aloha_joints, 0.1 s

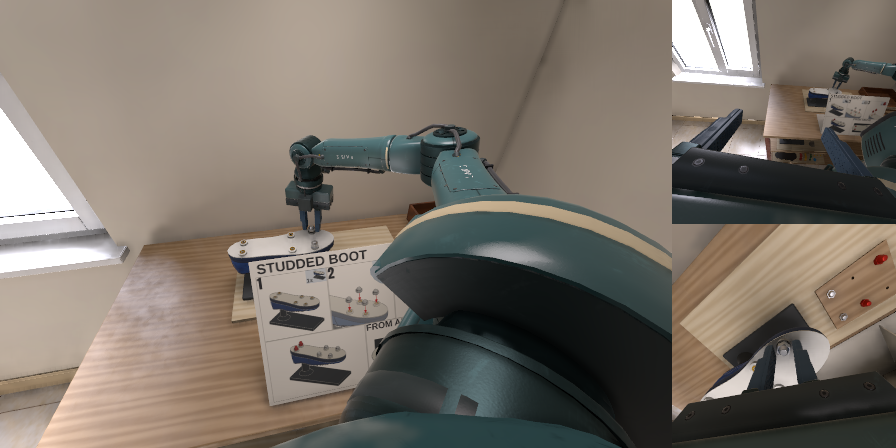R joints 80 69 -91 76 -91 79 73, 471 -497 177, 1 1 -100, -91 -40 -1, 24. L joints 5 78 68 124 -52 91 -2, 266 311 600, 64 -62 -45, -74 -66 -13, 110. Torso joints 491. Base. Head -54 38. Camera 80 -70 632, 46 -64 -62, -81 -59 0
[0.093, 1.353, 1.190, 2.166, -0.908, 1.593, -0.031, 1.00, 1.395, 1.213, -1.591, 1.328, -1.582, 1.370, 1.271, 0.22, 0.491, 0.000, 0.000, 0.000, -0.943, 0.663]

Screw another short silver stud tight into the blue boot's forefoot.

[0.093, 1.352, 1.190, 2.166, -0.908, 1.594, -0.031, 1.00, 1.384, 1.214, -1.574, 1.330, -1.589, 1.377, 0.792, 0.22, 0.491, 0.000, 0.000, 0.000, -0.943, 0.663]
